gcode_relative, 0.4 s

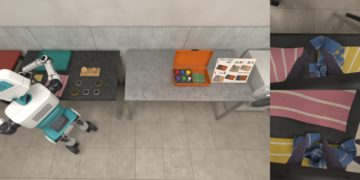R 517 -159 69, 0 0 -100, -54 84 -1, 46. L 447 -47 72, 21 -22 -95, 73 69 0, 45. Base. Camera -940 -84 1530, 28 -40 -87, -82 -57 -1

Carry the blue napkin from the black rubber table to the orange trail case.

T1 G91 G1 X-1.1 Y-0.5 Z-42.8 A-0.8 B-0.4 C0.0 S45.9
T2 G91 G1 X-0.8 Y-1.3 Z-42.6 A0.7 B-0.6 C0.0 S45.4
